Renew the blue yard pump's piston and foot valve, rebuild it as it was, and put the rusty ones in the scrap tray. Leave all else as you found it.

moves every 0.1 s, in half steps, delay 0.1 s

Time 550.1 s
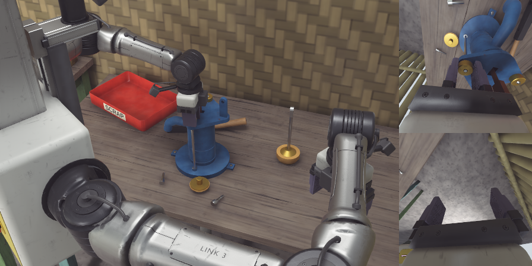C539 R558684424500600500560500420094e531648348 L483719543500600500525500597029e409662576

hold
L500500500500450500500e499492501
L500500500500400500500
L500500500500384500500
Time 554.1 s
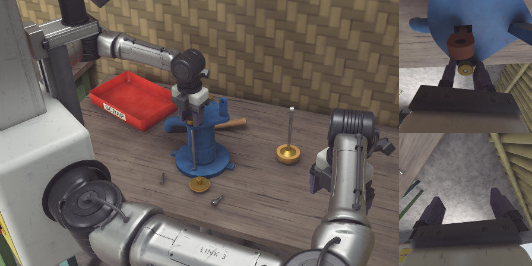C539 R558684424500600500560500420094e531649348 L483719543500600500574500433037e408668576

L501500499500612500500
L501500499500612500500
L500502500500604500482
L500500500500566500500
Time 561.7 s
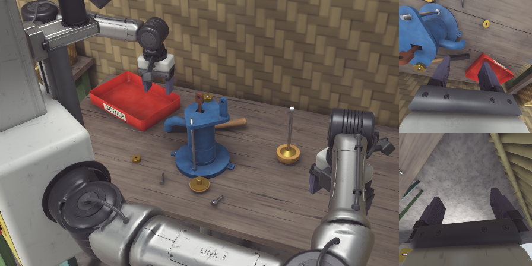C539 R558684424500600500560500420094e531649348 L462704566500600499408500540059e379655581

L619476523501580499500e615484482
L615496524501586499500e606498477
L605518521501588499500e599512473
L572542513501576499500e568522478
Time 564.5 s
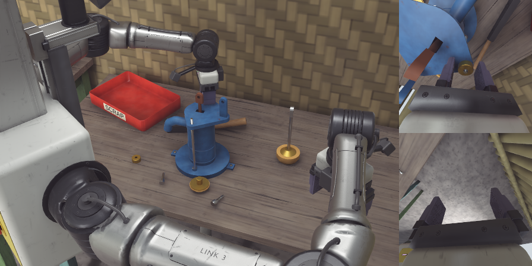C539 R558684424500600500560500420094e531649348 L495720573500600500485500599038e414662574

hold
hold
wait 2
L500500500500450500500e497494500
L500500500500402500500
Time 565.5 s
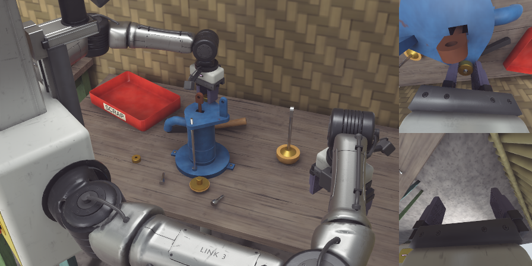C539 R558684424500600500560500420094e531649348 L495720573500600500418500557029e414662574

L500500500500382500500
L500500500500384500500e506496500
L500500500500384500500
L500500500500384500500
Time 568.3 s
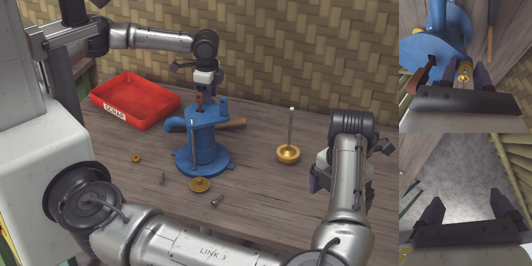C539 R558684424500600500560500420094e531649348 L495720573500600500538500592037e414663574

L500500500500614500500
L501498501500616500500
L500502500500616500500e500500500
L501500499500616500500
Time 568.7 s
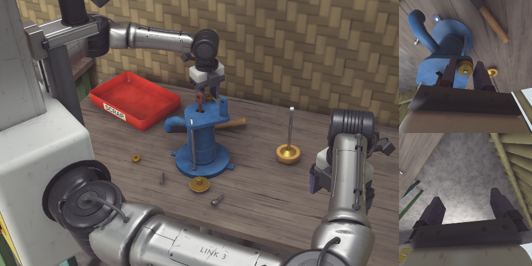C539 R558684424500600500560500420094e531649348 L495720573500600500592500539037e414663574

L501500501500618500500e497494500
L500500500500616500500
L500498500500616500500
L500500500500618500500e500498500
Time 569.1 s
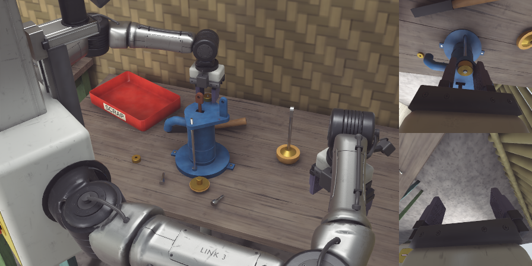C539 R558684424500600500560500420094e531649348 L495720573500600500588500453037e414662574

L500502500500618500500
L500500500500616500500
L500502500501616501500e500498500
L500500500500616500500
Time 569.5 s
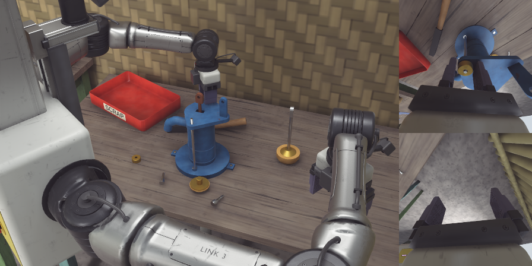C539 R558684424500600500561500420094e531649348 L495720573500600500520500402037e414663574

L500498500500616500500
L500498500500618500500e500498500
L499500499500618500500
L500500500500616500500e500496500
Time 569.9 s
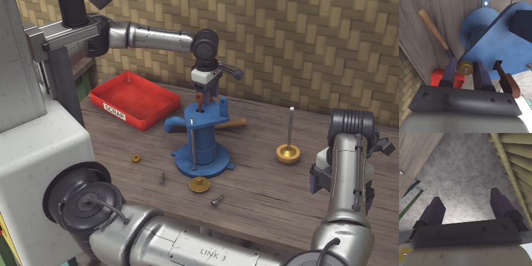C539 R558684424500600500560500420094e531649348 L495720573500600500436500423037e414662574

L500500500500616500500
L500500500500616500500
L500500500500616500500e501496499
L500500500500618500500
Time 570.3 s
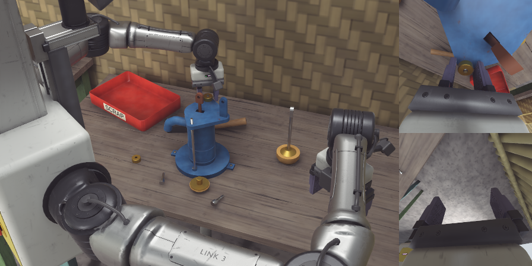C539 R558684424500600500560500420094e531650348 L495720573500600499400500500037e414663574

L500500500501616499500
L499504499500616500500e500502500
Re500508500 L499498499500616500500
L501498501500608500482e503496500
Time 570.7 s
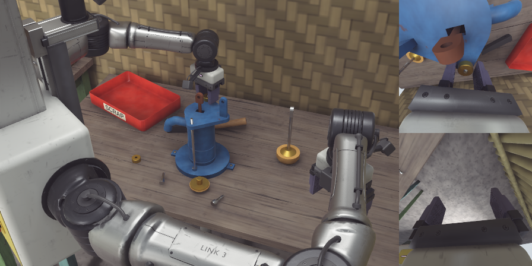C539 R558684424500600500561500420094e531648348 L495720573500600500437500578037e414662574

L499500501500568500500
hold
L500502500500504500500
hold
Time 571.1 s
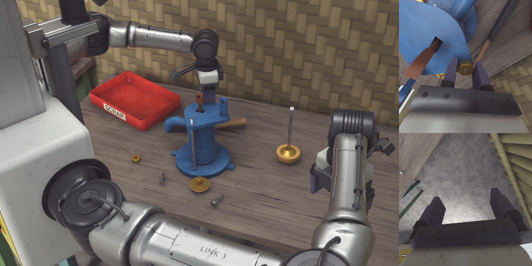C539 R558684424500600500560500420094e531649348 L495720573500600500484500599030e414662574

hold
hold
hold
L500500500500450500500
L500500500500400500500
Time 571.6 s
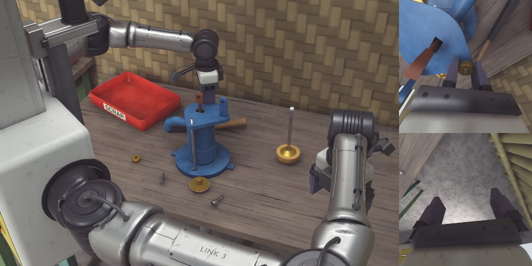C539 R558684424500600500561500420094e531649348 L495720573500600500480500598029e414662574

L500500500500384500500e503498500
L500500500500384500500
L500500500500384500500
L500500500500384500500e503498500
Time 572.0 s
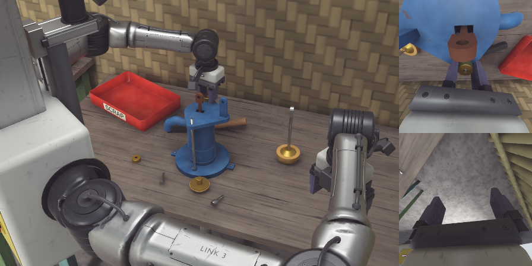C539 R558684424500600500560500420094e531648348 L495720573500600500412500548029e414662574

L500500500500384500500
L500500500500382500500
L500500500500382500500e503500500
L500500500500384500500
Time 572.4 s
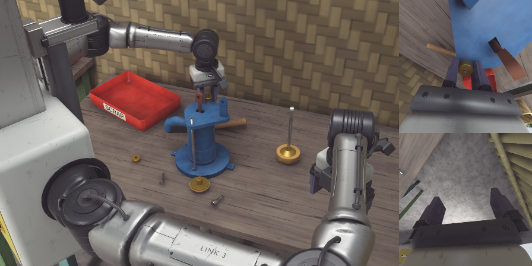C539 R558684424500600500560500420094e531648348 L495720573500600500408500462029e414662574

L500500500500384500500
L500500500500384500500e503498500
L500500500500384500500
L500500500500384500500
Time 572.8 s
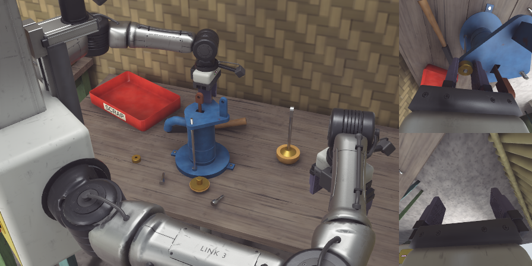C539 R558684424500600500560500420094e531648348 L495719573500600500470500404029e414662574

L500500500500382500500e503498500
L500500500500382500500
L500500500500384500500
L500500500500384500500e503500500
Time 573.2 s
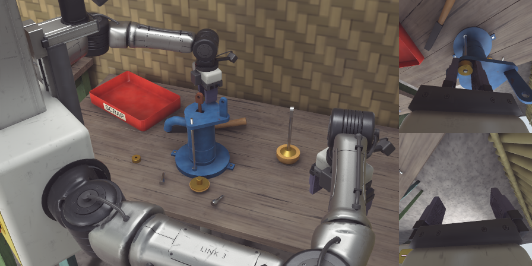C539 R558684424500600500560500420094e531649348 L495719573500600500555500417029e414662574

L500500500500382500500
L500500500500382500500
L500500500500384500500e503498500
L500500500500384500500
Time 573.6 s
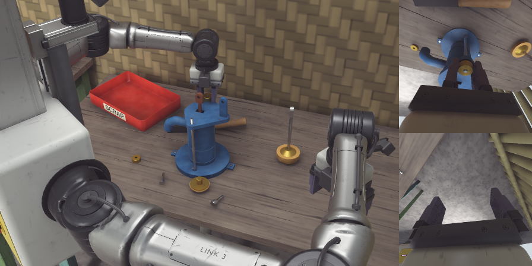C539 R558684424500600500560500420094e531649348 L495719573500600500600500490029e414663574

L500500500500382500500
L500500500500384500500e500502500
L500500500500384500500
L500500500500390500510e503498500
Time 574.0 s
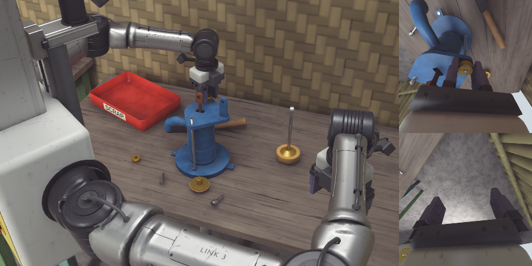C539 R558684424500600500560500420094e531649348 L495719573500600500571500571029e414663574

L500500500500432500508
L500500500500476500500
hold
hold
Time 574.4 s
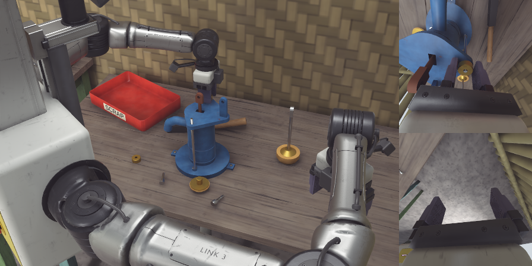C539 R558684424500600500560500420094e531649348 L495719573500600500536500593037e414662574

hold
L500500500500508500500
L500500500500550500500
L500500500500594500500
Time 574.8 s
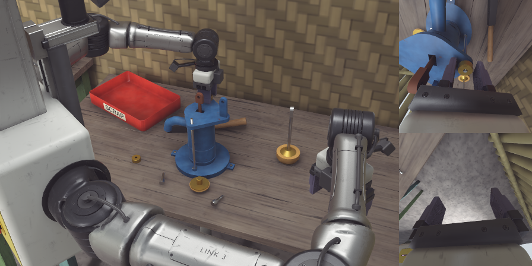C539 R558684424500600500560500420094e531649348 L495719573500600500543500590037e414662574

L500500500500612500500e503496500
L501500501500616500500
L501500501500618500500
L500502500500616500500e503498500
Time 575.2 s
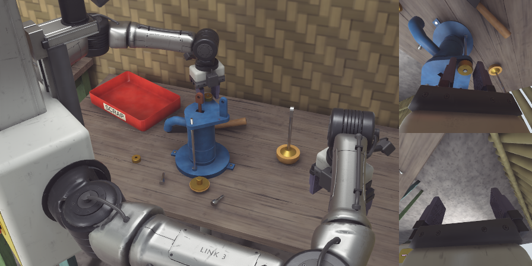C539 R558684424500600500560500420094e531649348 L495719573500600500596500528037e414662574

L501500499500616500500
L501498499500618500500
L500500500500616500500e503498500
L500500500500616500500
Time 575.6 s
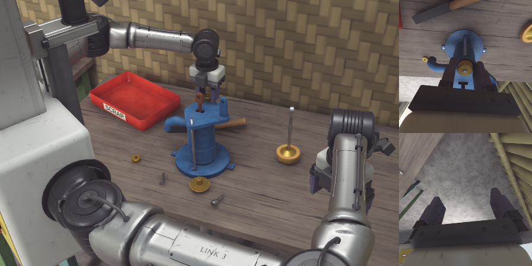C539 R558684424500600500560500420094e531649348 L495719573500600500582500443037e414663574

L500500500500616500500
L499502499500616500500e499498501
L500500500500616500500
L500498500501616501500
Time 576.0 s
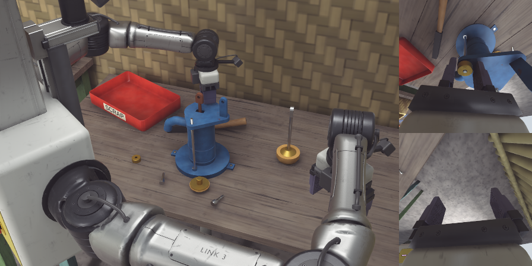C539 R558684424500600500560500420094e531649348 L495720573501600500508500400037e414662574

L500498500500616500500e500496500
L500502500500618500500
L499500501500618500500
L500500500500616500500e497498500
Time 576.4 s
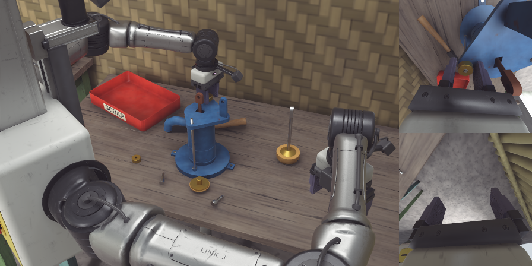C539 R558684424500600500560500420094e531649348 L495719573500600500428500430037e414662574

L500500500500616500500
L500500500500616500500
L500500500500618500500e497498500
L499500499500616500500
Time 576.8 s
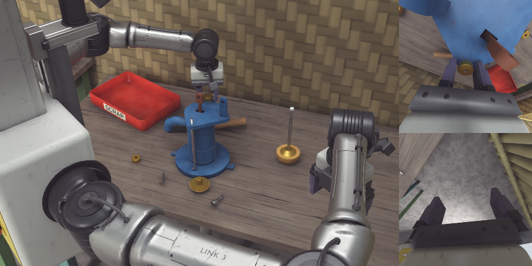C539 R558684424500600500560500420094e531649348 L495719573500600499401500512037e414662574

L500500500500616500500
L500500500500618500500e497496500
L500500500500616500500
L500498500500608500482
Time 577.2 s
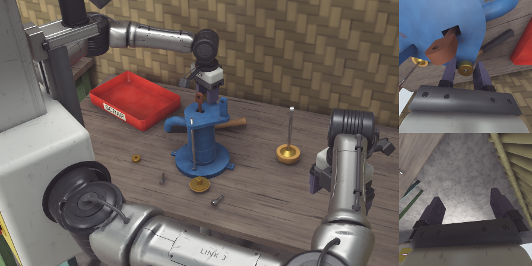C539 R558684424500600500560500420094e531649348 L495719573500600500446500584037e414662574

L500500500500568500500
hold
hold
L499500501500500500500
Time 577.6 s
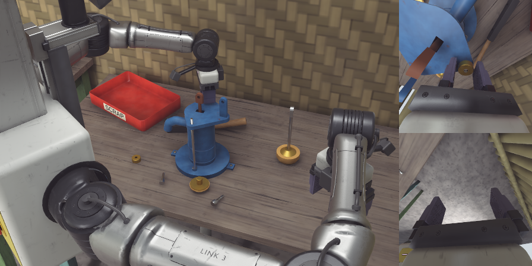C539 R558684424500600500560500420094e531649348 L495719573500600500484500599032e414662574

L500500500
hold
hold
L500500500500450500500e497494500
L500500500500402500500
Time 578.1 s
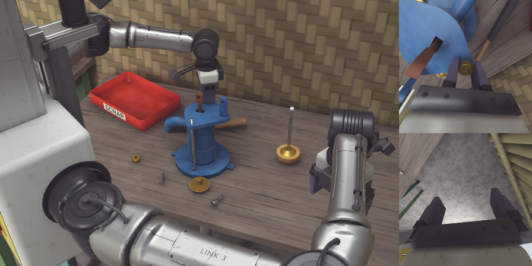C539 R558684424500600500560500420094e531649348 L495719573500600500484500599029e414662574

L500500500500386500500
L500500500500384500500e500498500
L500500500500384500500
L500500500500382500500
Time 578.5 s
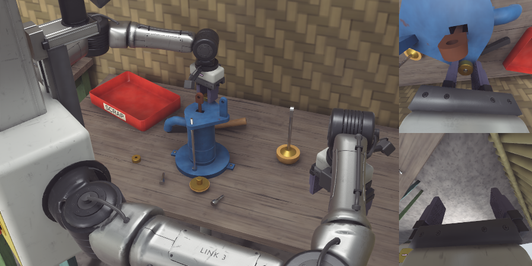C539 R558684424500600500560500420094e531649348 L495719573500600500418500557029e414662574

L500500500500384500500e503500500
L501500499500384500500
L501500499500384500500
L500500500500384500500e503498500
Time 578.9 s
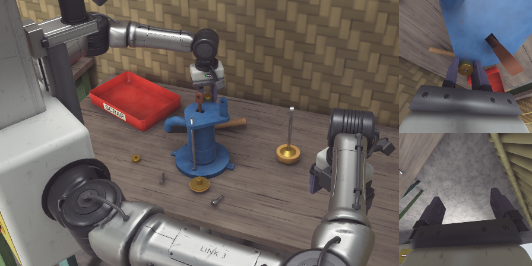C539 R558684424500600500561500420094e531648348 L495719573500600500404500473029e414662574

L500500500500382500500
L500500500500382500500
L500500500500384500500e501500501
L501500501500384500500
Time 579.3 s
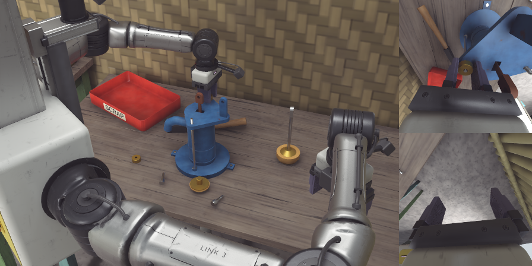C539 R558684424500600500560500420094e531648348 L495719573500600500461500408029e414662574

L501500501500382500500
L501500501500384500500e501498499
L501500501500384500500
L501500501500382500500
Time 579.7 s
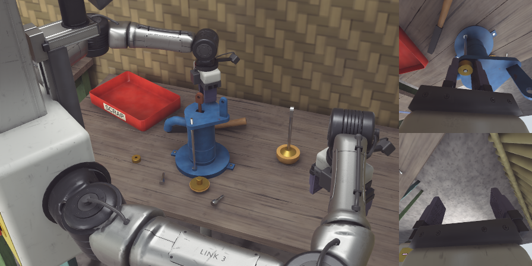C539 R558684424500600500560500420094e531649348 L495719573500600500546500411029e414662574

L500500500500384500500e503498500
L500500500500384500500
L500500500500382500500
L500500500500384500500e503500500
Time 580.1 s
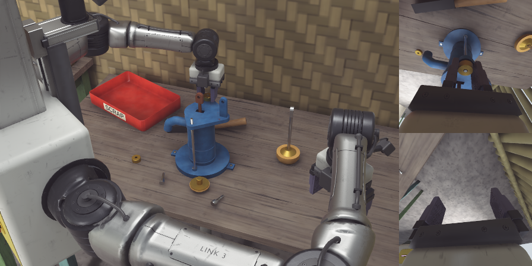C539 R558684424500600500561500420094e531648348 L495719573500600500598500480029e414662574

L500500500500384500500
L500500500500384500500
L500500500500384500500e500498500
L500500500500390500510
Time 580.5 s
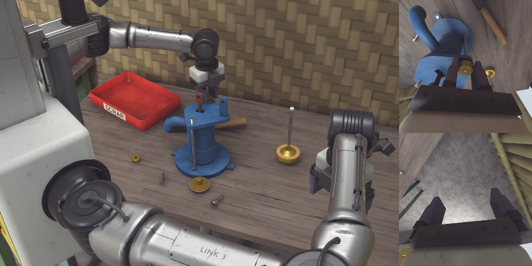C539 R558684424500600500560500420094e531649348 L495719573500600500578500562029e414663574

L500500500500432500508
L500500500500476500500
hold
hold
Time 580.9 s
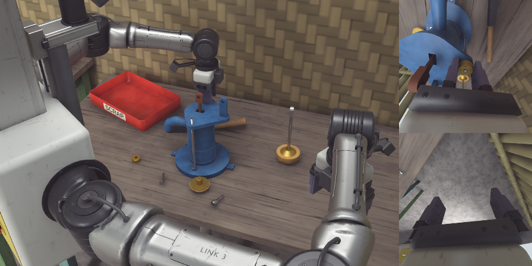C539 R558684424500600500560500420094e531649348 L495719573500600500536500593030e414662574

hold
L500500500500508500500
L500500500500550500500
L500500500500594500500e503496500
